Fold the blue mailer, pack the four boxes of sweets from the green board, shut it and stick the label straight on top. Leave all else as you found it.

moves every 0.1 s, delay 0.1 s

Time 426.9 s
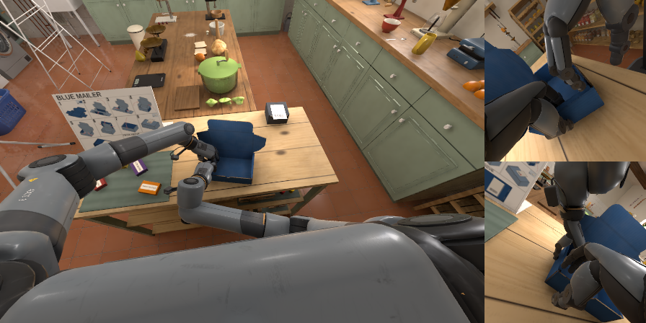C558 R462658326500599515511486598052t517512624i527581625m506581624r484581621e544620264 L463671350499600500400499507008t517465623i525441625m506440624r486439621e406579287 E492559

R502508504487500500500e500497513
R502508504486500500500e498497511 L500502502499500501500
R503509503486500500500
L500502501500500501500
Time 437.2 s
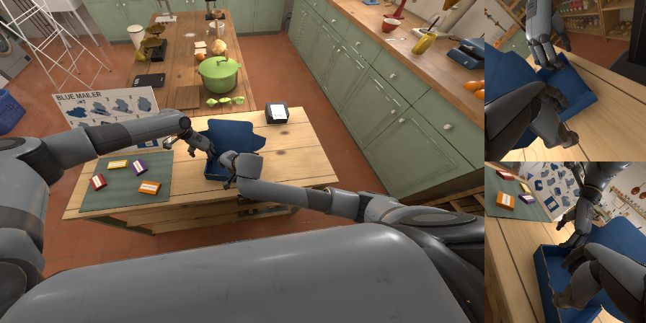C558 R491650332498600505431495572052t517512624i527580625m506581624r484581621e593603280 L455656350480598502402480506052t516488624i527419624m506419625r484419621e399566287 E492559

R521502514498481499500e523471516
R521501515498482499500
R522502515498482499500
R523502514498482499500
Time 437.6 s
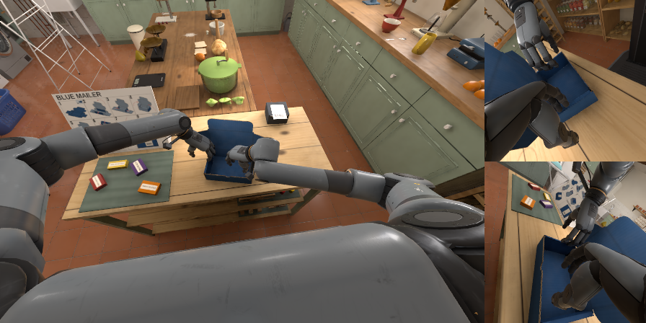C558 R500651337499600502413498549052t517512624i527580625m506581624r484581621e602590287 L455656350480598502402480506052t516488624i527419624m506419625r484419621e399566287 E492559

R523501513498482499500
R522501511498482499500
R520503509498483499500
R512513506499489500500
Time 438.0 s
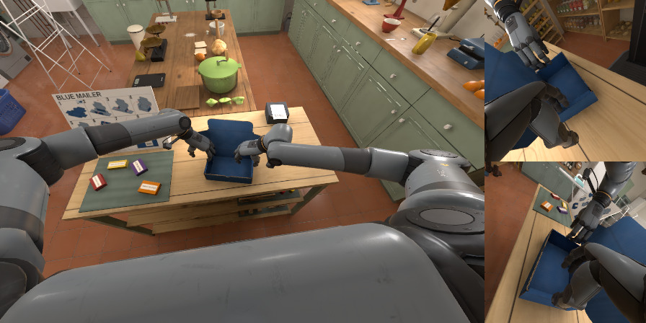C558 R509651340500600501404500527052t517512624i527580625m506581624r484581621e606576293 L455656350480598502402480506052t516488624i527419624m506419625r484419621e399566287 E492559

R504524503499496500500
R500532500 Lm500492501
R499534500
R500534501 L499507500
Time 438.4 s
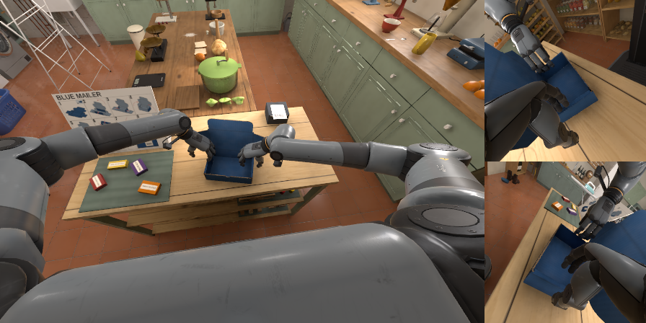C558 R511662341500600499402500521052t517512624i527580625m506581624r484581621e603581293 L455656350480598502402480506052t516488624i527419624m506419624r484419621e399566287 E492559

R500532501 Lm500493502
R500524500
R500514501 Li500500501
R500510501
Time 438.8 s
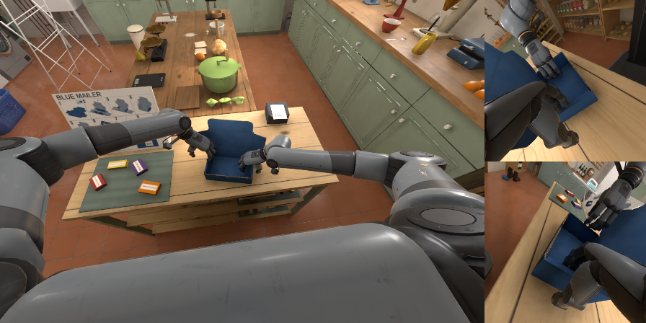C558 R511674341500600500402500521052t517512624i527580625m506581624r484581621e600586293 L455656350480598502402480506052t516488624i527419624m506419624r484419621e399566287 E492559

R500509501
R501509501
Ri500503501m500502501
Rm500503501
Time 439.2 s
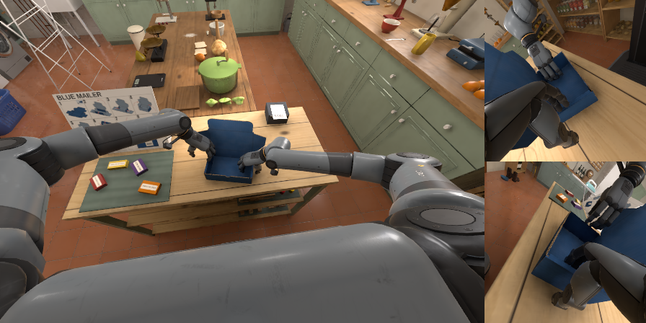C558 R510674342498600500402498521050t517512624i526578624m506579624r484581621e600586293 L455656351480598502402480506053t516488624i527419625m506418625r484419621e399566288 E492559

Ri500504501
Ri500505501m500504501 L498507500m500494501
L497507500499501500500
hold
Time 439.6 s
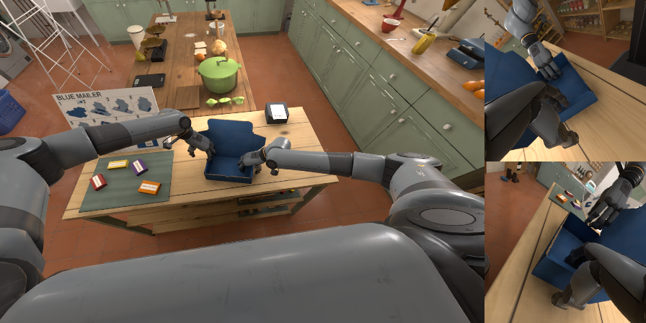C558 R510674342498600500402498521050t517512624i526579624m506580624r484581621e600586293 L455656351481598502402481506053t516488624i527419625m506418625r484419621e399566288 E492559

Ri501506501m500504501 L496506500499500499500i500499499
L496505500499500499500
L497505500499500499500
R501509501i501507501 L498504500499500499500i500501500m500496501
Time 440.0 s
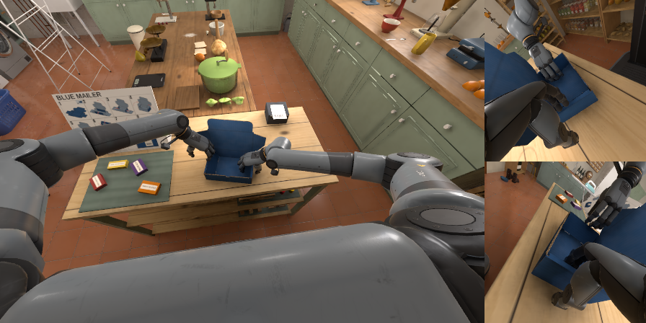C558 R510674342498600500402498520051t517512624i526579625m506581624r484581621e600586293 L454656351483599502402483506054t516488624i527418624m506417625r484419621e398567287 E492559

L498504500499500498500
Ri501508500 L498503500
Rm500503501 Lm500497501
Ri501509500 L499503500499501500500i500502501
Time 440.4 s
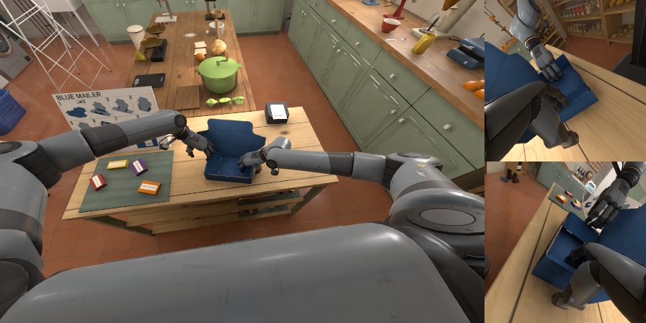C558 R510674342498600500402498520051t517512624i526579624m506581624r484581621e600586293 L454656351486599502401486506054t516488624i527418624m506417625r484419621e398567286 E492559

Lm500498500
Ri501509501 L500504501
Ri501509501 L500504501499500500500i500502500m500498500
R502509500 L500504501m500498500
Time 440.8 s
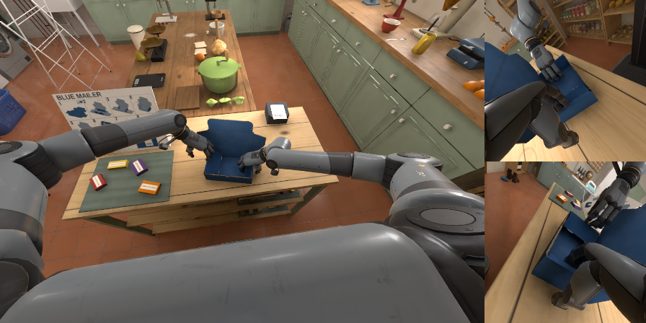C558 R510674342498600500402498520052t517512624i527580625m506582625r484581621e600586293 L454656351486599501401486506053t516488624i527419625m506418625r484419621e398567286 E492559

Ri501509500 L501504501t500498499m500502500r500502500
Ri501509500m500502501 L503504501499500497500t500492500m500508500r501508500
L505505502499500493500t500489500m500512500r501512500
Ri501509500 L508508502499500491500t500489500i500498500m500511500
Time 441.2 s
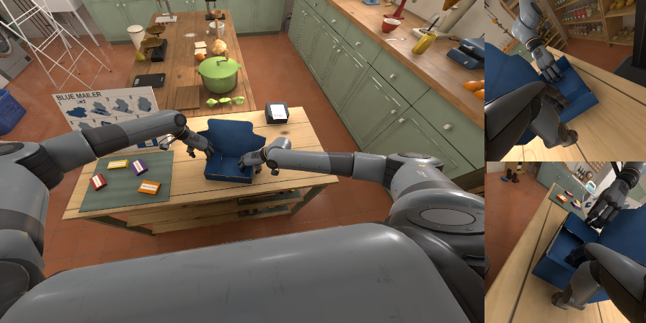C558 R510674342497600500402497520053t517512624i527581625m506582625r484581621e600586293 L455657350491600500401491506040t516481624i526424625m506426625r485427621e398569285 E492559

L510510502500500490500t501497499i500503499m500498499r500501500
L510512502499500489500
Ri501506500 L510513502499500489500t501495499i500504500m500499500r500499500
L511514502499500491500t500493499m500500502r500503500e508513500
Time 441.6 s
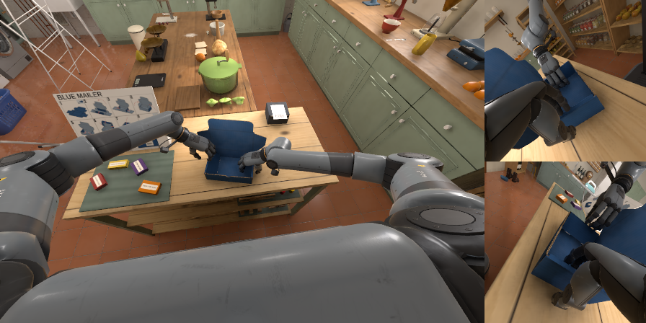C558 R510674342498600501402498521053t517512624i527583625m506581625r484581621e600586293 L460659351509600499401509507024t517475623i525433623m506435620r485429621e400575285 E492559

Ri500505500 L511514502499500493500t500493499i500499502e509511502
L507514502499500496500t500494499i500503500m500494505
Ri500504500 L506514502500500499500t500494499i500505500m500493506
Ri500503500m500502502 L505512502500500504500t500494499i500505500m500499502r500503500
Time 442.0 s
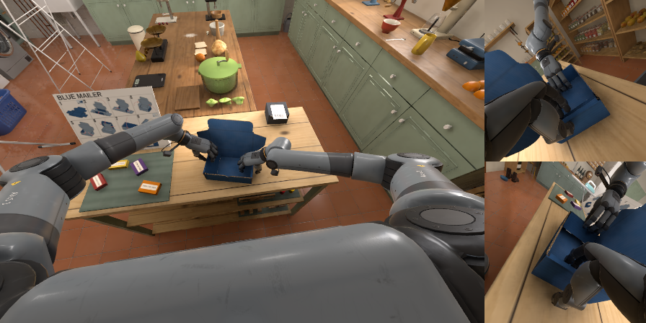C558 R510674342497600501402497520053t517512624i527583625m506581624r484581621e600586293 L463663350513599499401513507018t517469622i525435624m506433624r486432621e403578285 E492559

L504508501500500508500t500493498i500505499m500503499r501506500
Ri500503500 L503508501500500509500t501495499m500503499r501507500
R502509500i500502500 L503509501500500508500t501498500i500501500m500502500
Ri500501500 L502507501500500505500t500500501i500498501m500500501r500501500
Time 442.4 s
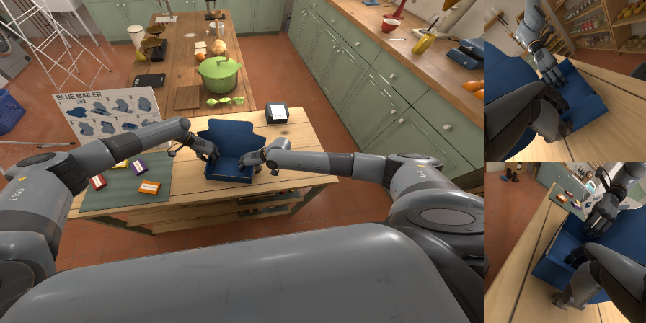C558 R510674342498600501402497520053t517512624i527584625m506580624r484581621e600586293 L464666350501600500400501507015t517469622i525439623m506436624r486438621e404577287 E492559

Ri500501500 Lt500501501m500499501
R503509500i500500501 L501502501t500501500
Ri500499500 Lt500501500i500498500m500499500
Rm500505502
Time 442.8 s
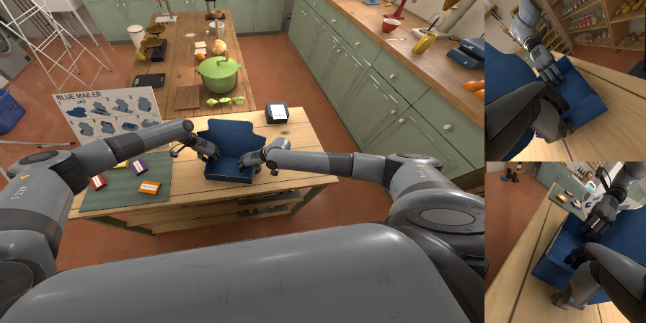C558 R510674342497600501402497520052t517512624i527583625m506580625r484581621e600586293 L464667350500600500400500507020t517472623i525436624m506435624r486438621e405576287 E492559

Ri500499500
Ri500498500m500506501 L500502501t500501500m500499500
L499507502
Ri500497500 L498511502
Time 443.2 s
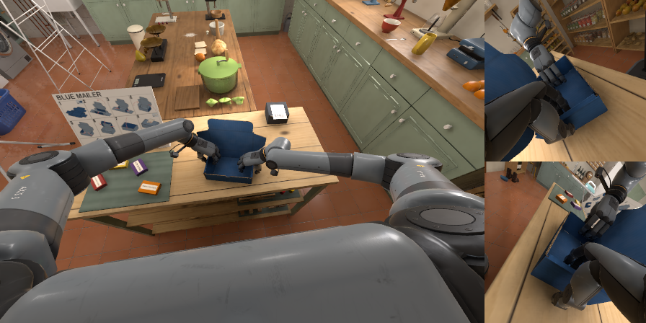C558 R510674342497600501402497520053t517512624i527584625m506580624r484581621e600586293 L464668350500600500400500507021t517473623i525435624m506434624r486437621e405577287 E492559

L497512502i500498500m500499500r500495500
Ri500496500m500506502 L498509502t500501501i500497501m500498501r499494500
Ri500495500 L499505501r500495500
Rm500507502 Lt500501500m500499500
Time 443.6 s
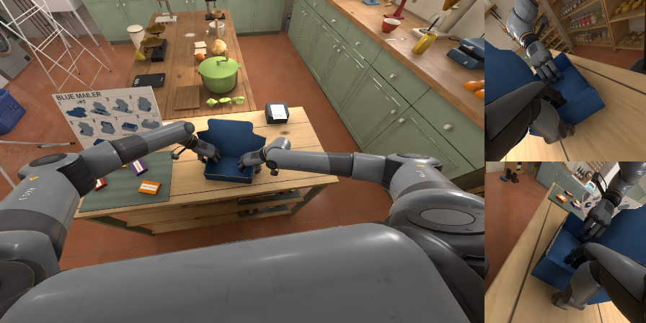C558 R510674342497600501402497521053t517512624i527583625m506580624r484581621e600586293 L463671351500600500400500507025t516474624i525433625m506432625r486432621e407579287 E492559

Lr500501500
Ri499494500 Lr500501500
Rm500508502 L499502502t500497500i500504500r500503500
Ri499493500 L498503502t500495500i499506500r500505500
L498504502i500502500r500501500
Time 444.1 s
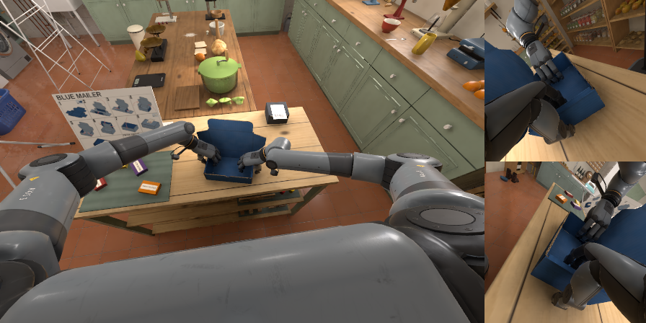C558 R510674342497600501402497521052t517512624i527583625m506580624r484581621e600586293 L463671351500600500400500507021t516471624i525435625m506432624r486434621e407579287 E492559

Rm500509502 L497504502t500496500r500499500
Ri499493500 L497503501t500496500
Ri499493500 L497503501t500496500
L497503502t500496500
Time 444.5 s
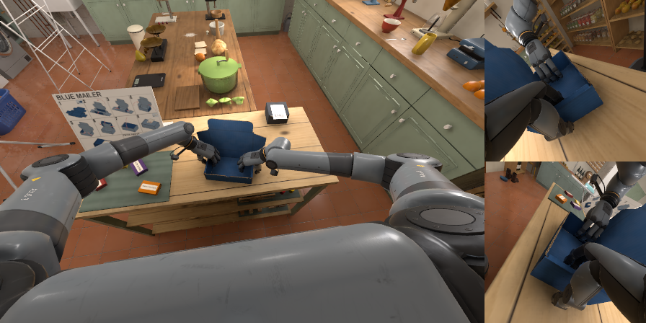C558 R509674342497600501402497521052t517512624i527581625m506582625r484581621e600586293 L462672351500600500400500507017t517466623i525434625m506432624r486433621e407580287 E492559

L498503502500500501500t500496500
L498502502t500496500
L499502502500500501500t500496500
L498502501500500501500t500496500
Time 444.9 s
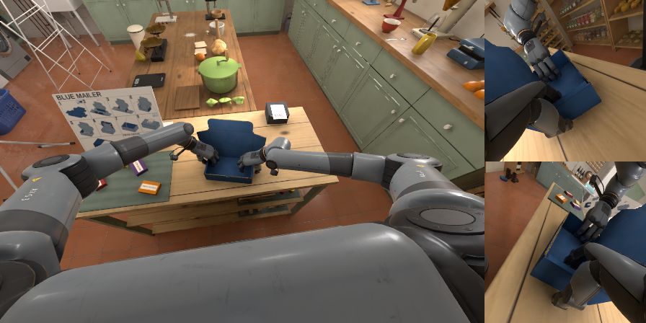C558 R509674342497600501402497521052t517512624i527580625m506583625r484581621e600586293 L461673351499600500400499507013t517462624i525434625m506432624r486432621e407580287 E492559

Ri500496500m500505502 L499502501500500501500t500496500
R504509499 Lt501497499i500505499m500501500r500501500
Rm500504502 Lt502486493i499512496m500505498r500503499
Ri500497500 Lt504472485i498519493m500509497r500505499
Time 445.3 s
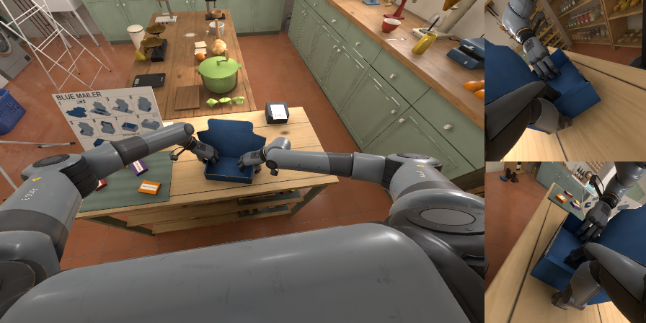C558 R510674342497600501402497521052t517512624i527580625m506583625r484581621e600586293 L461673351498600500400498507007t517458623i525436625m506433624r486433621e407580287 E492559

Rm500504501 Lt506466479i498523490m500511496r500506498
Ri500498499m500503501 Lm500509497
R504507499 Li498523491
R504498499
R504485499499501497500i500501500m500501501
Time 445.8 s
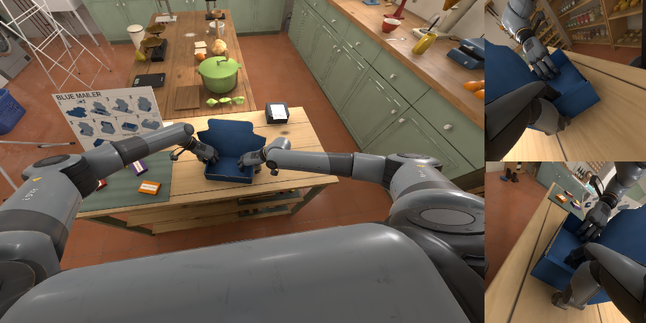C558 R511673341499600500402499521053t517512624i526578624m506586625r484581621e601586292 L461673351498600500400498507003t516456622i525437624m506435623r486434621e407580287 E492559

R501468499499503498500i500503501
R499457499500504499500m500496499
R497458497500505500500
R493463497500508500500
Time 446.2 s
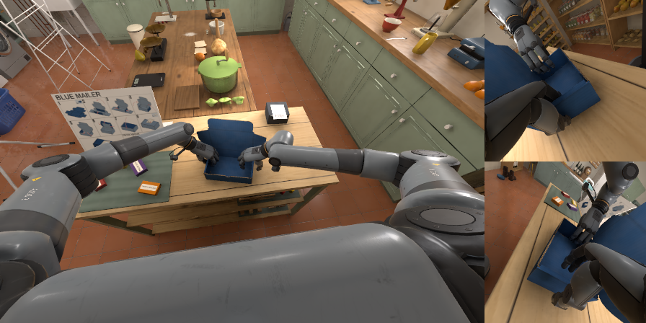C559 R511659341500600500403500525053t517512624i527581625m506583625r484581621e606580291 L461673351498600500400498507003t516456622i525437625m506435623r486434621e407580286 E492559

R488477495500512500500
R483490493500516500500
R480497492500519500500
R478498491501520501500
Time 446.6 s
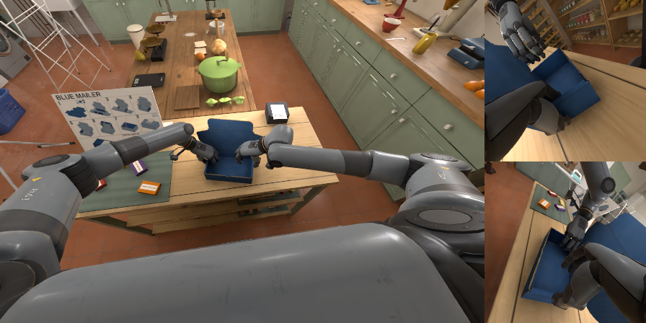C559 R504651338500600500412500548052t517512624i527581625m506582625r484581621e605586287 L461673350498600500400498507003t516456622i525437625m506435623r486434621e407580286 E492559

R478499491501519501500
R479499491501519500500e481528490
R479499491501519500500 Lt506468481i498523490m500509496
R478499491502519500500
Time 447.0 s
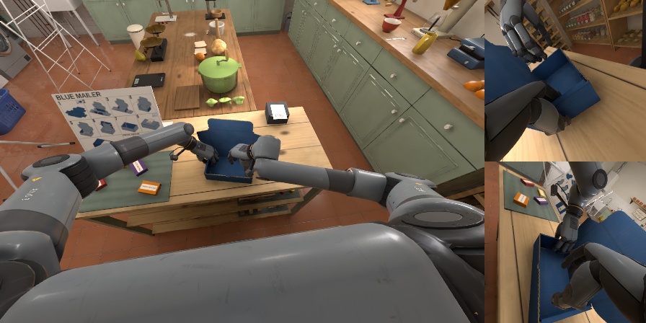C559 R496650335499600501427499568052t517512624i527581625m506582625r484581621e596599282 L461673350498600500400498507003t516456622i525437625m506435623r486434621e407580286 E492559

R478499491502519500500
R479499491501519500500
R479499491501519500500
R478499491501518500500
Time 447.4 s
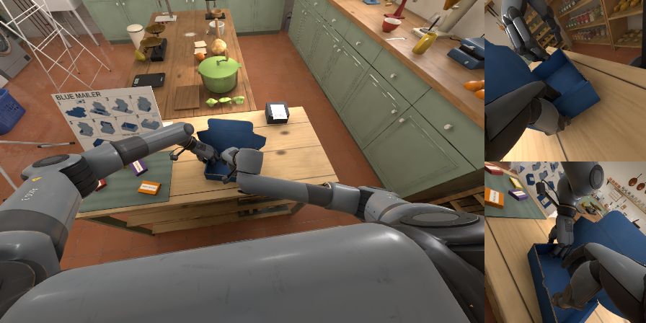C559 R486649331499600503453497588052t517512624i527581625m506582625r484581621e583609278 L461673350498600500400498507003t516456622i525437624m506435623r486434620e407580286 E492559

R478499491501518500500
R479498492501519500500e466512496
R479498491501519500500e465510497
R478498491501519501500
